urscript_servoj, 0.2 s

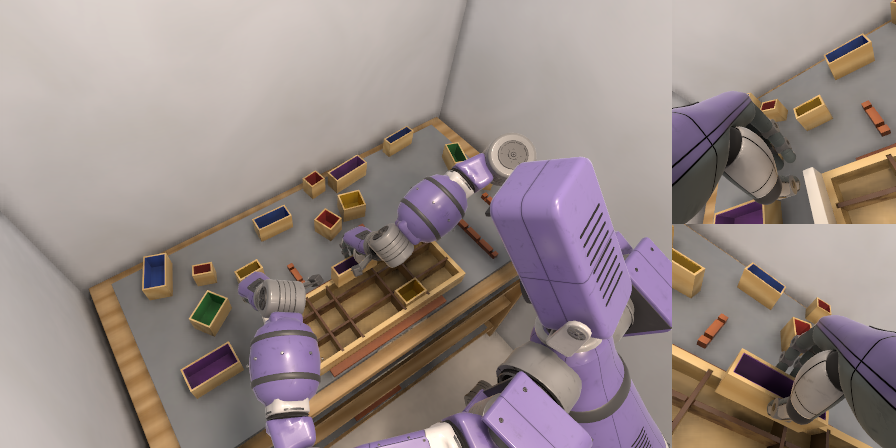R joints 142 6 -114 98 73 -75 109, 531 58 139, -1 1 -100, 97 -23 -1, 28, tips 14 28 125, 24 71 125, 3 72 124, -10 40 66. L joints 128 66 -91 104 71 -66 41, 572 299 185, -1 0 -100, -100 0 1, 14, tips 14 -28 124, 21 -56 125, 4 -57 126, -10 -40 66. Torso joints 389. Base. Camera 147 492 1104, 42 -40 -81, -69 -72 0
servoj([2.4707, 0.1058, -1.9917, 1.7092, 1.2760, -1.3057, 1.9067]) # right
rq_move(180) # right
set_thumb([0.014, 0.028, 0.125]) # right
set_index([0.024, 0.071, 0.125]) # right
set_middle([0.003, 0.072, 0.124]) # right
set_ring([-0.010, 0.040, 0.066]) # right
servoj([2.2259, 1.1554, -1.5923, 1.8094, 1.2477, -1.1599, 0.7224]) # left
rq_move(218) # left
set_thumb([0.014, -0.028, 0.124]) # left
set_index([0.021, -0.056, 0.125]) # left
set_middle([0.004, -0.057, 0.126]) # left
set_ring([-0.010, -0.040, 0.066]) # left
set_torso([0.389])
set_base([0.000, 0.000, 0.0000])

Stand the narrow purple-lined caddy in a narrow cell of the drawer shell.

servoj([2.4495, 0.0659, -1.9854, 1.6912, 1.2677, -1.3168, 1.9368]) # right
rq_move(219) # right
set_thumb([0.015, 0.042, 0.122]) # right
set_index([0.023, 0.064, 0.124]) # right
set_middle([0.003, 0.065, 0.122]) # right
set_ring([-0.010, 0.040, 0.067]) # right
rq_move(217) # left
set_thumb([0.014, -0.028, 0.125]) # left
set_index([0.021, -0.057, 0.125]) # left
set_middle([0.004, -0.057, 0.125]) # left
set_base([0.000, 0.000, 0.0001])
